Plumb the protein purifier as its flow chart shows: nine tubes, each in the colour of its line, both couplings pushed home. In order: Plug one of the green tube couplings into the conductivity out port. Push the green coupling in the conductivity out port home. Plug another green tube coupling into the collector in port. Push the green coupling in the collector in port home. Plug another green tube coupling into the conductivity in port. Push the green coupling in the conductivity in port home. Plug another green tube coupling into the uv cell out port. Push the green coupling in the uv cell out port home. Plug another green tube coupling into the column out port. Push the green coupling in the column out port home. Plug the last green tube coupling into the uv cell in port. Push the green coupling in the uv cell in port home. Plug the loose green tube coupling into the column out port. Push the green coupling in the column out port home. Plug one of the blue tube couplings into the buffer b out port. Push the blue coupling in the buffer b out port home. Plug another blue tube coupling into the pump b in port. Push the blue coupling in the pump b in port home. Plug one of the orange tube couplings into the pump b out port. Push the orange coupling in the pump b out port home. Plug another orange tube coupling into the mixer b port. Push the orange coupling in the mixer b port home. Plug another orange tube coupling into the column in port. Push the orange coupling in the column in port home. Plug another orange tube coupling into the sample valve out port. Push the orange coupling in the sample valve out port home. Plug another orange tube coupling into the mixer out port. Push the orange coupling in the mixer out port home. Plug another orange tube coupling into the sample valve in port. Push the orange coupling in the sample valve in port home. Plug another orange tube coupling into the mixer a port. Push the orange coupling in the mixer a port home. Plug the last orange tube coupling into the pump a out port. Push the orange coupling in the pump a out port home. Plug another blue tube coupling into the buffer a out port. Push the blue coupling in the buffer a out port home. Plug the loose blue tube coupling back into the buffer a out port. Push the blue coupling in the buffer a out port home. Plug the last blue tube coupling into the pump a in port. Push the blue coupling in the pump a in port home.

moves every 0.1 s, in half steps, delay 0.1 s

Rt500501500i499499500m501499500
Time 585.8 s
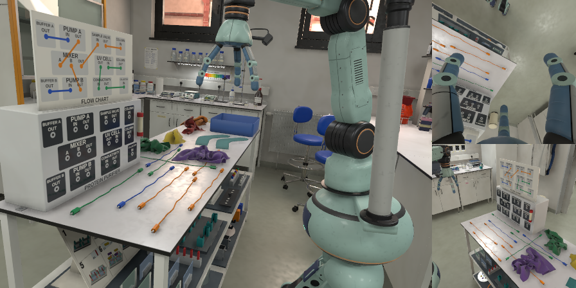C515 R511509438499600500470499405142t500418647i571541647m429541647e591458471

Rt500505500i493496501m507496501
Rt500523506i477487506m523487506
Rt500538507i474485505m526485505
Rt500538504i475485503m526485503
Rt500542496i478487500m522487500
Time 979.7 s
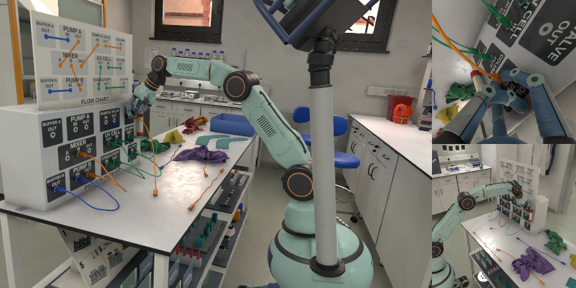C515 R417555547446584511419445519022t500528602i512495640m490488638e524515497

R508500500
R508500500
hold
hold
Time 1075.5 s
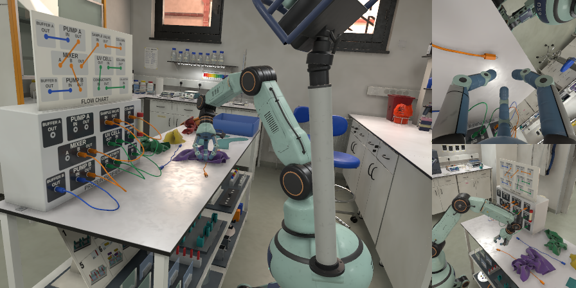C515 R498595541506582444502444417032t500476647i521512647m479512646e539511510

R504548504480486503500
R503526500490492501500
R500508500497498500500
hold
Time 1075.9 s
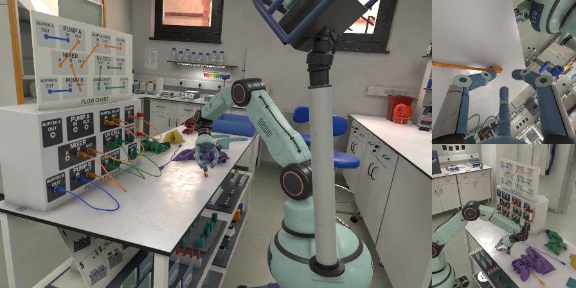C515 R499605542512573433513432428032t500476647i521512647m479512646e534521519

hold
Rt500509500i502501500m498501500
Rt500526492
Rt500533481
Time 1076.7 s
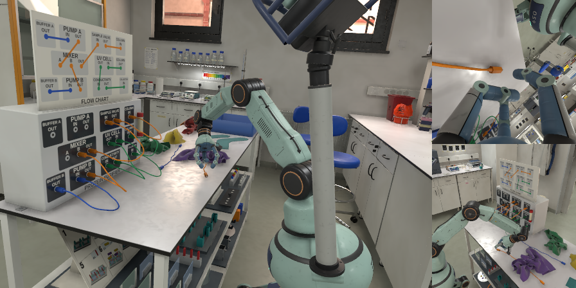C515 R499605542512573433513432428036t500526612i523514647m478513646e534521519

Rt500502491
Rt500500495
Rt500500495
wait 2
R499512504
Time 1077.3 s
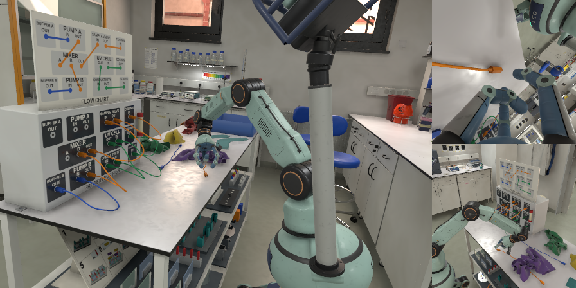C515 R499605542512573433513432428038t500528601i523514647m478513646e534521519

R496522510501498501500
R497532511
R499536510t500500501
R500530506
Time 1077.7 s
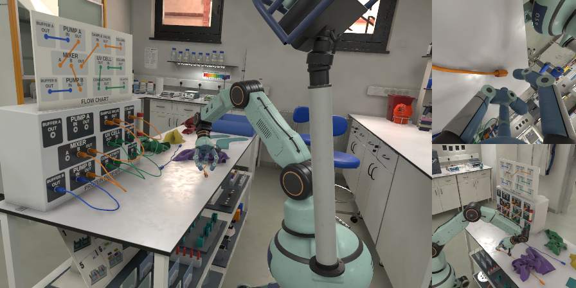C515 R499609544513573433514432428038t500528600i523514647m478513646e533524521

R499522501t500500502
R499512501
R500504500
hold
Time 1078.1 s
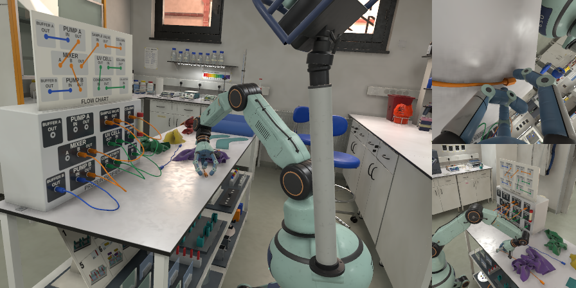C515 R499614544513573433514432428038t500528602i523514647m478513646e531526523

hold
Ri491495500m509494500
Ri482489493m518489493
Ri481489492m518489492
Ri481488488m520487487
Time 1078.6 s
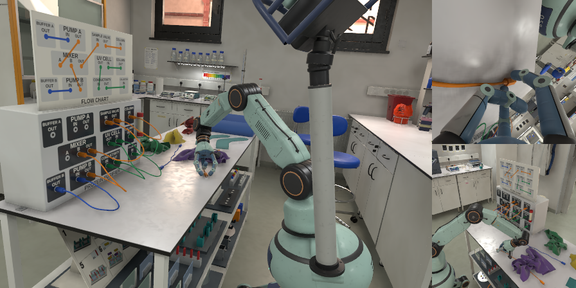C515 R499614544513573433514432428027t500528602i515510646m484510646e532526523

Ri481488487m520488486
Ri480489486m520489486
Ri480491487m519491487
hold
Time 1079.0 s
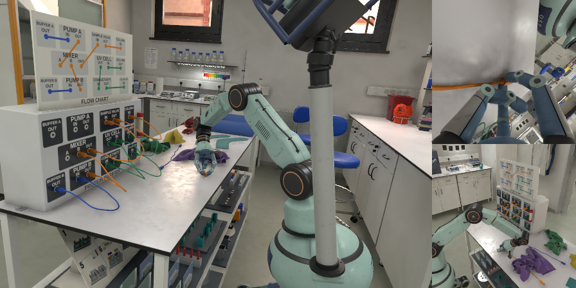C515 R499613544513573433514432428019t500528602i512504643m488504643e532526522

Ri481493487m519493487
hold
hold
R500500489
R500494472500504500500
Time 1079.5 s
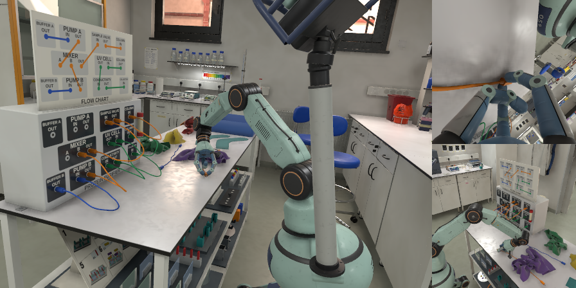C515 R499613544513573433514432428019t500528602i512503642m488503642e532526522

R497490452500512500500
R495488441500520500500
R492488435500524500500
R488492433500526500500
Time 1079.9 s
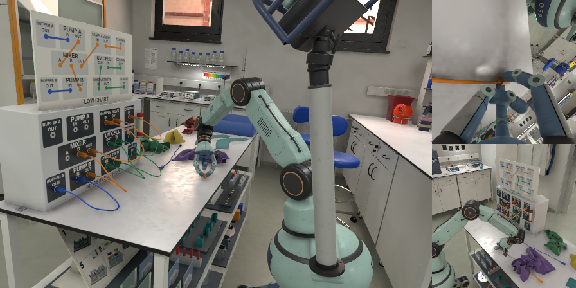C515 R498612535507573432508432427019t500528602i512499641m488499641e534519516

R485494436500526500500
R483496435500526500500
R483498438500522500500
R482498439500520500500
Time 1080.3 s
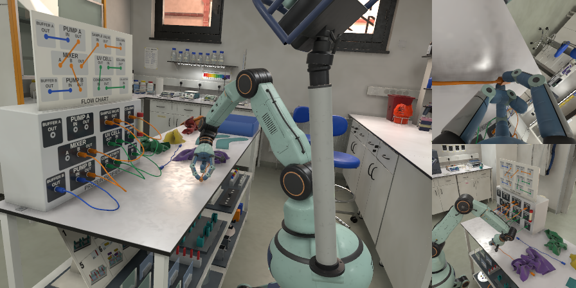C515 R495610521494573432494432427019t500528602i512499641m488499641e537511507

R482498442500514500500
R483498449
R486498460
R489498472
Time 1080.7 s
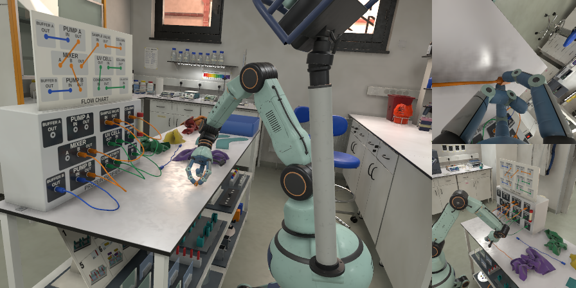C515 R491610508487573433486432428019t500528602i512499641m488499641e539506500

R496500484
hold
hold
hold
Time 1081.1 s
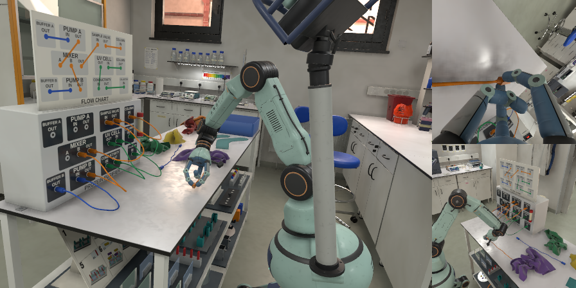C515 R489610504487573433486432428019t500528602i512499641m488499641e539506498

hold
R494500483
R489498466500502500500
R485496448499506499500
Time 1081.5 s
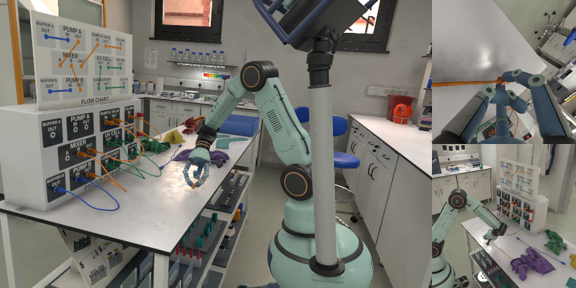C515 R488610501487573433486432428019t500528602i512499641m488499641e539505496

R483496435499508499500
R482496431500506500500
R481496432500504500500
R481496438
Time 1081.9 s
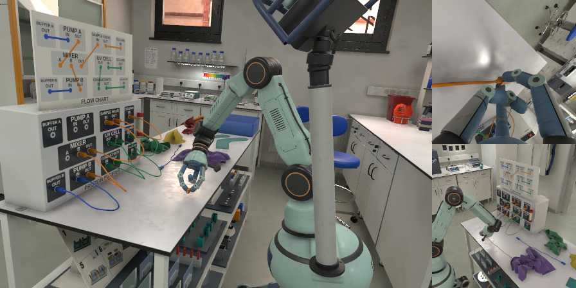C515 R484609486484573434482432429019t500528602i512499641m488499641e541502490

R483496443500502500500
R488496456
R492496469
R496498484
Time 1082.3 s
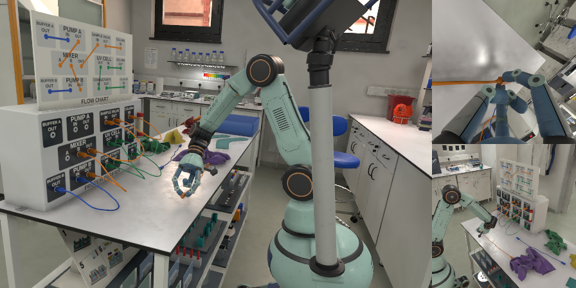C515 R481609477484573434482432429019t500528602i512499641m488499641e542501486

hold
hold
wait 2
R492496472
R482492439
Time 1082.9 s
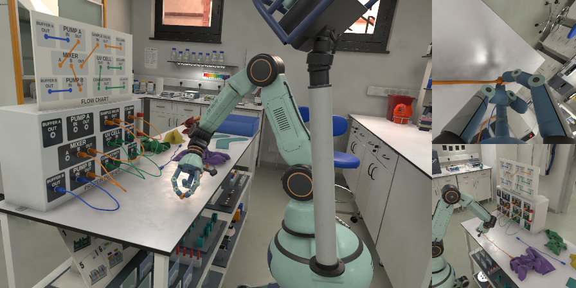C515 R481608476484573434482432429019t500528602i512499641m488499641e542500485

R474486408
R470480390
R467472381
R465468380
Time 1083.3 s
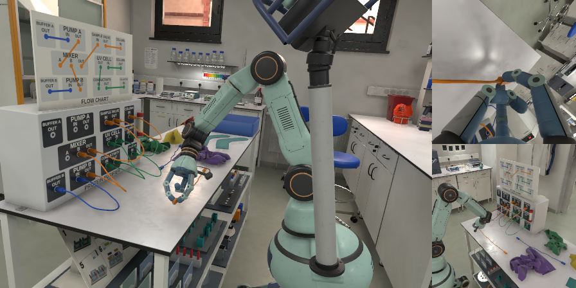C515 R476606457484573434482432429019t500528602i512499641m488499641e544499479

R464462384
R464456384
R460450385
R455446389500504503500
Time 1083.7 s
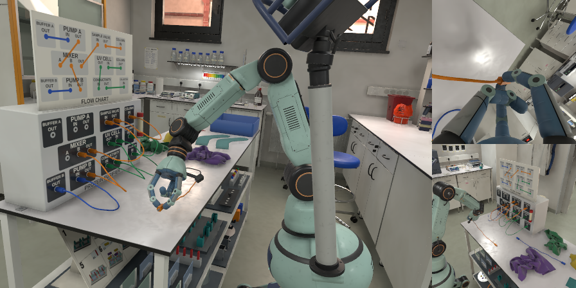C515 R468598432484573434482432429019t500528602i512499641m488499641e545497473

R447442401501520501500
R440442419500536500500
R431446459499546501500
R425456501499550501500
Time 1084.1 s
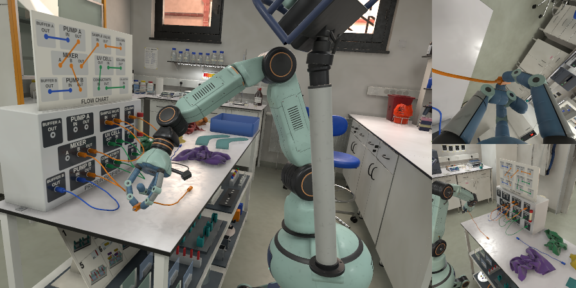C515 R457586411475574437472433431019t500528602i512499641m488499641e545497469

R429468534500552503500
R437478551501552501500
R446484556501552501500
R450488558501550501500
